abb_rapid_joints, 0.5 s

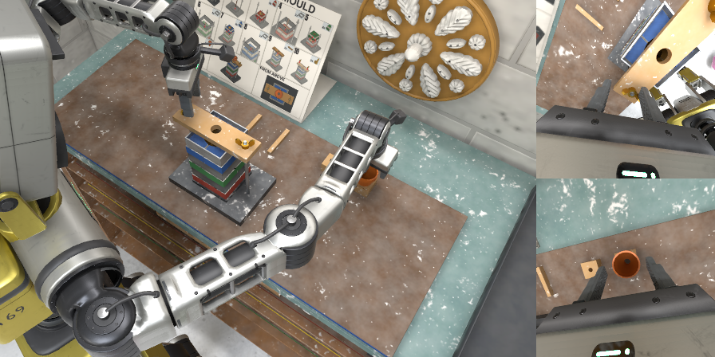R joints 88 12 -94 34 -90 68 5, 681 -164 957, 29 8 -95, 28 -96 0, 68. L joints 110 39 -93 104 -73 96 18, 413 139 1097, 0 0 -100, -74 -67 0, 50. Torso joints 436. Base. Camera 96 -516 1893, 34 42 -84, 78 -62 0
T_ROB_R: MoveAbsJ [87.6,12.3,-93.6,33.6,-89.6,68.1,5.3], vmax, fine, tool0;
T_ROB_R: g_MoveTo 68.3;
T_ROB_L: MoveAbsJ [109.8,38.7,-92.6,104.4,-72.5,95.8,18.1], vmax, fine, tool0;
T_ROB_L: g_MoveTo 49.6;
Set_torso [435.9];
Set_base [0.0,0.0,0.0];

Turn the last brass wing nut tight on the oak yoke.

T_ROB_R: MoveAbsJ [87.6,12.2,-93.5,33.3,-89.6,68.1,5.1], vmax, fine, tool0;
T_ROB_L: MoveAbsJ [110.7,45.9,-93.5,107.2,-72.4,96.8,28.7], vmax, fine, tool0;
T_ROB_L: g_MoveTo 49.9;
